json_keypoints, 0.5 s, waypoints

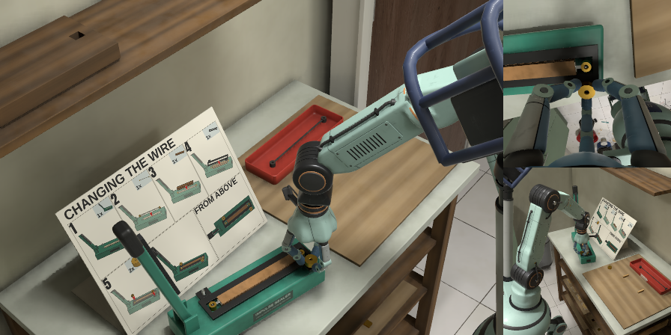R 346 176 84, 1 1 -100, -75 -66 -1, 21, tips 0 -18 146, 15 9 145, -17 9 146. Base. Camera -242 953 1214, 51 -54 -67, -75 -66 -4
{"arm": {"points": [344.5, 175.0, 204.5, 361.3, 189.2, 84.8, 330.8, 162.2, 84.2], "thumb": [0.0, -18.3, 146.2], "index": [14.8, 9.1, 145.4], "middle": [-17.1, 9.0, 146.3]}, "base": [0.0, 0.0, 0.000]}

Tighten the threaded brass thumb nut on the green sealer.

{"arm": {"points": [343.8, 174.4, 207.7, 356.5, 197.5, 88.0, 333.4, 153.7, 87.4], "thumb": [0.0, -23.2, 146.7], "index": [19.0, 11.3, 145.7], "middle": [-20.0, 10.7, 146.5]}, "base": [0.1, -0.1, 0.000]}
